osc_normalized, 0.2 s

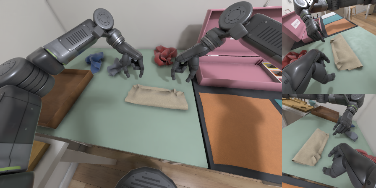R 587 -74 825, -33 2 -94, 12 99 -1, 25, tips 15 19 124, 15 75 125, 6 43 74, -10 40 66, -22 39 59. L 585 133 828, -33 -3 -94, -12 99 1, 25, tips 15 -19 124, 15 -75 126, 7 -43 74, -10 -40 66, -21 -39 60. Base. Head 12 32. Camera 262 18 1116, 59 17 -79, 19 -98 -7

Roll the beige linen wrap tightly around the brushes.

[0.030, -0.051, 0.081, -0.012, -0.114, -0.082, 0.48, 0.000, 0.000, 0.000, 0.000, 0.000, 0.000, 0.000, 0.000, 0.000, 0.000, 0.000, 0.000, 0.000, 0.000, 0.000, 0.032, 0.050, 0.082, 0.015, -0.105, 0.075, 0.48, 0.000, 0.000, 0.000, 0.000, 0.000, 0.000, 0.000, 0.000, 0.000, 0.000, 0.000, 0.000, 0.000, 0.000, 0.000, 0.000, 0.000, 0.000, 0.000, 0.000]
